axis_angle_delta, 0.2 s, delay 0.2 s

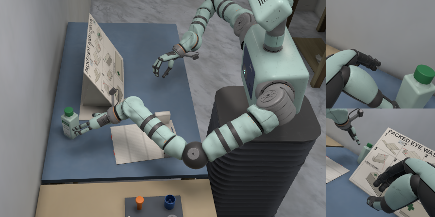R 423 -159 137, 28 45 -85, 89 20 40, 19, tips 13 24 104, 18 55 105, 4 56 105. L 713 127 128, 64 -47 -61, -59 -81 0, 81, tips 13 10 103, 18 -88 104, 3 -89 105. Base. Camera 516 1057 1147, -7 -70 -71, -100 3 7

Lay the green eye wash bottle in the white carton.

right position: 0.1 0.0 0.0; rotation: 0.37 -0.93 0.04 0.1; gripper: 1.9; thumb: 0.1 0.1 0.0; index: 0.0 0.1 0.0; middle: 0.0 -0.1 0.0
left position: 3.1 -2.3 -3.0; rotation: 0.21 -0.04 0.98 0.1; gripper: 7.3; thumb: 0.0 -0.8 0.2; index: 0.0 0.7 0.1; middle: 0.0 0.5 0.0
base: 0.0 0.0 0.0
